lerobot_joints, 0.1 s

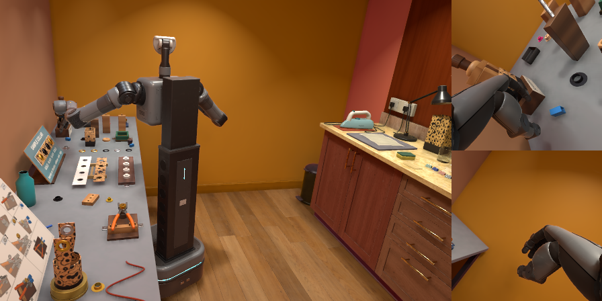R joints -13 44 13 137 16 -56 36, 528 -396 309, 57 -9 -82, 80 -14 58, 26, tips 16 25 124, 25 68 124, 6 68 124, -13 40 66. L joints 30 50 -28 80 59 -44 -24, 701 349 86, 25 14 -96, -80 59 -12, 34, tips 17 -7 124, 26 -72 125, 6 -43 75, -13 -40 67. Torso joints 687. Base. Camera -1558 1075 809, 66 -66 -34, -68 -73 9
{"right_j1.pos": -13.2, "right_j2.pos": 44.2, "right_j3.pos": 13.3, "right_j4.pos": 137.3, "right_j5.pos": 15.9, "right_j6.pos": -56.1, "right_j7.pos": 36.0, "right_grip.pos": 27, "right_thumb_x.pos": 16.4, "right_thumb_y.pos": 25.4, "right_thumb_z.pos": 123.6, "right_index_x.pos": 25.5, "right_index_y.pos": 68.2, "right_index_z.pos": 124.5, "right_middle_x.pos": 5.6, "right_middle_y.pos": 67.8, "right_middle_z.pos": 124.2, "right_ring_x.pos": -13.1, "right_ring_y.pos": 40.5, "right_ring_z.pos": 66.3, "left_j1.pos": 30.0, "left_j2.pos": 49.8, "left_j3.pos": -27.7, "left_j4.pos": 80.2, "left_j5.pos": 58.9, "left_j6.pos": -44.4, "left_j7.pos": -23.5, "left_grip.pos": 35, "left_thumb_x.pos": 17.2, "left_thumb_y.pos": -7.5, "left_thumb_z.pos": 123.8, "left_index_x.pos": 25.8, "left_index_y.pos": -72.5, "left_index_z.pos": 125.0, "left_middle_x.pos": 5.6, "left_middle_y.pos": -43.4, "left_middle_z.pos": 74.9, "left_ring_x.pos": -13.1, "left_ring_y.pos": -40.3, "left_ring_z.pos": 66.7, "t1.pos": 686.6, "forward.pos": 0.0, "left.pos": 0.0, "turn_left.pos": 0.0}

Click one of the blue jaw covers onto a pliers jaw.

{"right_j1.pos": -13.2, "right_j2.pos": 44.2, "right_j3.pos": 13.3, "right_j4.pos": 137.3, "right_j5.pos": 15.9, "right_j6.pos": -56.0, "right_j7.pos": 36.0, "right_grip.pos": 27, "right_thumb_x.pos": 16.5, "right_thumb_y.pos": 25.5, "right_thumb_z.pos": 123.6, "right_index_x.pos": 25.6, "right_index_y.pos": 67.6, "right_index_z.pos": 124.5, "right_middle_x.pos": 5.6, "right_middle_y.pos": 67.8, "right_middle_z.pos": 124.2, "right_ring_x.pos": -13.3, "right_ring_y.pos": 40.3, "right_ring_z.pos": 65.7, "left_j1.pos": 29.3, "left_j2.pos": 48.4, "left_j3.pos": -28.4, "left_j4.pos": 78.3, "left_j5.pos": 57.9, "left_j6.pos": -42.2, "left_j7.pos": -24.0, "left_grip.pos": 24, "left_thumb_x.pos": 17.2, "left_thumb_y.pos": -17.5, "left_thumb_z.pos": 123.8, "left_index_x.pos": 25.9, "left_index_y.pos": -69.0, "left_index_z.pos": 125.0, "left_middle_x.pos": 5.6, "left_middle_y.pos": -43.3, "left_middle_z.pos": 74.8, "left_ring_x.pos": -13.1, "left_ring_y.pos": -40.3, "left_ring_z.pos": 66.8, "t1.pos": 686.6, "forward.pos": 0.0, "left.pos": 0.0, "turn_left.pos": 0.0}
